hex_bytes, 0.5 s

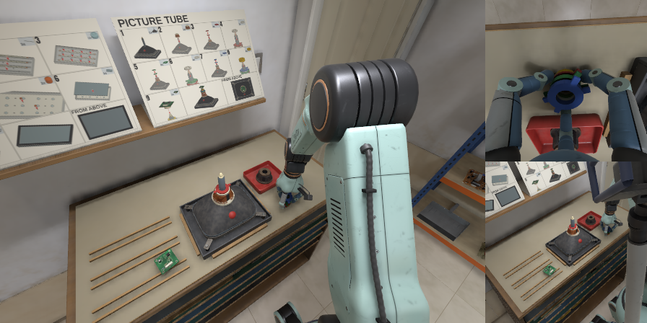R 170 634 480, 0 100 0, -100 0 1, 40, tips 0 -28 147, 24 14 147, -24 14 147. Base. Camera 662, 0 67 74, 100 0 0

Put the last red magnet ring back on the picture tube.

8008025C9800800800D33800800800800800800800800800800800800
